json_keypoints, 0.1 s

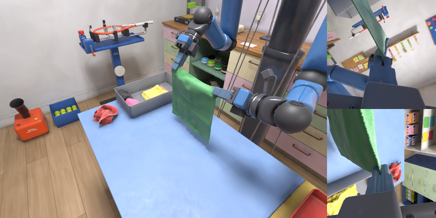R 426 -152 282, 64 7 -77, 76 8 64, 2. L 427 79 280, 3 -98 -17, 77 -8 63, 2. Base. Camera 850 402 607, -42 -66 -62, -83 56 -3
{"right": {"points": [349.3, -160.5, 373.9, 417.5, -153.2, 274.8, 434.2, -151.5, 288.8]}, "left": {"points": [423.4, 197.4, 300.8, 435.9, 78.3, 287.0, 418.9, 80.2, 273.2]}, "base": [0.0, 0.0, 0.000]}

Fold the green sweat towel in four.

{"right": {"points": [342.5, -159.7, 362.6, 405.4, -153.5, 260.1, 421.4, -151.7, 271.9]}, "left": {"points": [410.3, 199.0, 284.5, 422.2, 80.1, 269.6, 405.9, 81.7, 258.0]}}
